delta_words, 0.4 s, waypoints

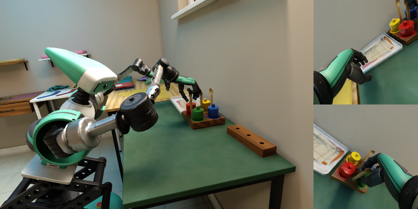R 137 277 879, 17 99 3, 97 -17 16, 24, tips 15 28 124, 23 66 126, 6 66 126, -10 40 66, -22 39 60. L 8 287 1138, 18 98 2, -98 18 -11, 41, tips 14 -19 124, 21 -75 125, 4 -75 126, -13 -75 122, -28 -77 109. Base. Camera 1189, -4 31 95, 99 11 0

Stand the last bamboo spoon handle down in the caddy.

R up 59t500500500i500500500m500500500r500500499l501501499 L right 0 open 1t500500500i500500500m500501500r500500500l500501500 B500500500
